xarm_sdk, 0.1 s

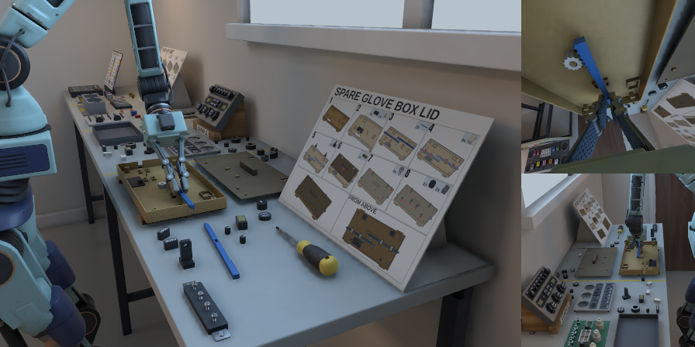R 349 -141 51, -2 -71 -70, 100 -3 1, 9. Base. Camera 87 -1110 422, 41 85 -33, 90 -44 -1
arm.set_servo_cartesian([349.3, -141.3, 51.2, 179.4, 45.3, 87.9])
arm.set_gripper_position(55)
base.move(0.0, 0.0, 0.0)

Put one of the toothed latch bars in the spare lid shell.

arm.set_servo_cartesian([348.4, -141.0, 47.8, 179.7, 44.9, 88.5])
arm.set_gripper_position(0)
base.move(-0.1, 0.0, 0.0)
